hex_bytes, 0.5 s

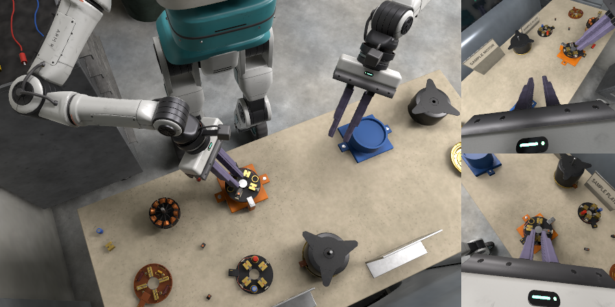R 23 868 287, 49 85 -20, -37 0 -93, 16. L 262 786 370, -24 77 -59, -93 0 37, 24. Base. Camera 1788, 1 93 37, 100 -1 0

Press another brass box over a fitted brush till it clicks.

76E7FD8B3800800800FFF800800800800800800D0B800800800
